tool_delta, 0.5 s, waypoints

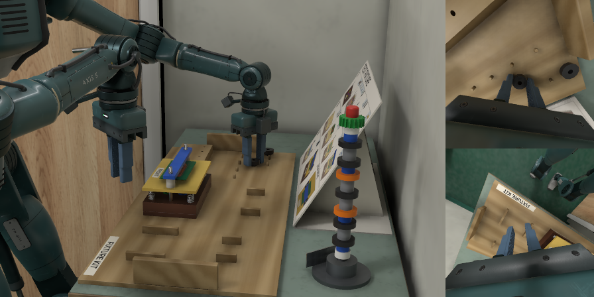R -175 400 1082, 0 100 1, -59 -1 80, 23. L 80 531 1536, 0 100 0, 80 0 60, 29. Base. Camera 557, 0 31 95, 100 -1 0

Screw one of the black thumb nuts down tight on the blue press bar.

L498472438500500473491 B500500500
